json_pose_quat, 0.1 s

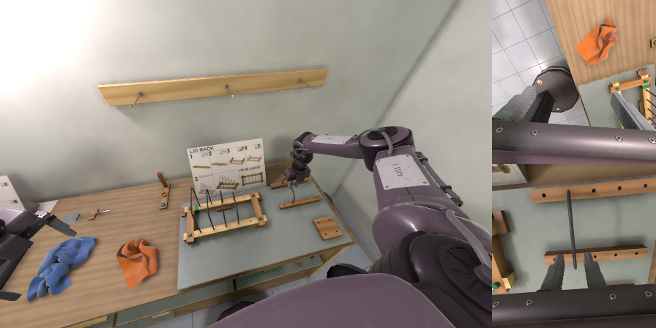R 520 -466 144, 0 0 -100, -16 -99 0, 28. L 398 325 429, 0 0 -100, 84 -54 0, 110. Base. Camera 131 -33 823, 65 -28 -70, -39 -92 0
{"right": {"position": [0.520, -0.466, 0.144], "rotation": [0.001, -0.997, 0.082, 0.000], "gripper": 0.028}, "left": {"position": [0.398, 0.325, 0.429], "rotation": [0.000, -0.878, -0.478, 0.001], "gripper": 0.110}, "base": [0.000, 0.000, 0.000]}

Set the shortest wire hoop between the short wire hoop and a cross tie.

{"right": {"position": [0.519, -0.466, 0.136]}, "left": {"rotation": [0.000, -0.878, -0.479, 0.001]}}
